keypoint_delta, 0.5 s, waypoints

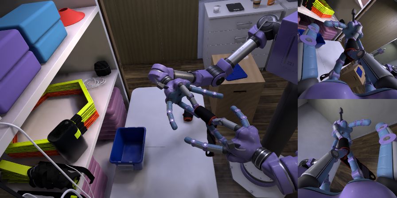R 104 609 527, 53 14 -83, -8 99 11, 0, tips 0 -10 182, 116 0 177, 3 9 183, -129 0 171. L 147 609 460, -54 14 83, -7 -99 13, 1, tips 0 9 181, 116 0 177, 5 -11 181, -116 0 177. Camera 1140, -10 69 71, 99 15 0

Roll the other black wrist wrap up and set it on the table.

R500501500500499500500499500t500514493i500500500m497481491r499500499 L500501499502503501501494502t500492496i509500495m495510495r491500495
